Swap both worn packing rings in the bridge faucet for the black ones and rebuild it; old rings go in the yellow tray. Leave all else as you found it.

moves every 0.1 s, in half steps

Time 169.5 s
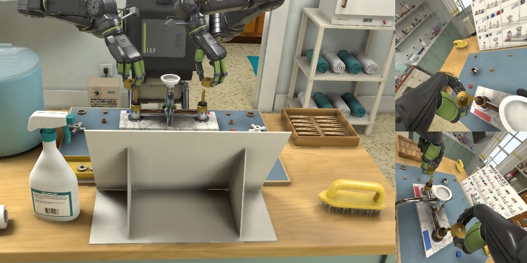C530 R461643566500600500572500430031t515524624i523570626m506570625r490543556l478542551e379605621 L518644577501600500419501559031t514476624i523431625m506430625r490457556l478458551e563591632

R513502521 L485500486
R517506526t502527491 L482506483
R513512521 L484512484
R509516514 L490518491
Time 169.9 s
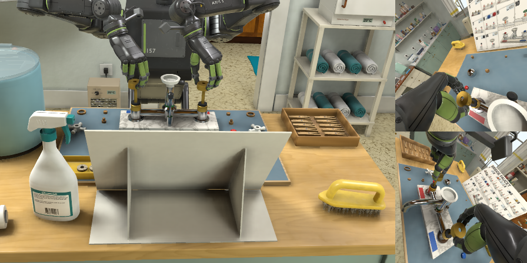C530 R464645570500600500572500431031t514524624i523570626m506570625r490543556l478542551e379604622 L515645574501600500420501559031t514476624i523431625m506430625r490457556l478458551e560592629

R504516507 L497518497
R503512503 L503512501
R502508499 L506508504
R501508496 L508508504501498502500
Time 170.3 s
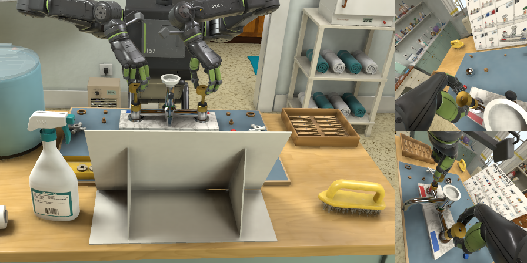C530 R465649570500600500572500430031t514524624i523570626m506570625r490543556l478542551e379605621 L515649573501600500419501559031t514476624i523431625m506430625r490457556l478458551e560593628

R500508494 L508508504
R501508497 L505508502
R501506502 L503506503
R501512504 L501512502
